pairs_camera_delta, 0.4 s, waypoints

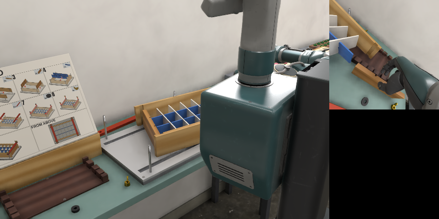R 340 -84 1496, 1 90 44, -65 -33 68, 26, tips 15 26 124, 22 67 125, 5 67 126, -10 40 66, -22 39 60. Base. Camera 660, -3 -90 -43

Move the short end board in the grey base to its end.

position x=-127 y=+16 z=-94 rotation rx=-0.5 ry=-17.6 rz=-9.1 grip=+1 thumb thumb_x=+0 thumb_y=-1 thumb_z=+0 index index_x=+1 index_y=+0 index_z=+0 middle middle_x=+1 middle_y=+0 middle_z=+0 ring ring_x=+0 ring_y=+0 ring_z=+0 little little_x=+0 little_y=+0 little_z=+0 | base forward=+0 left=+0 turn_left=+0.0
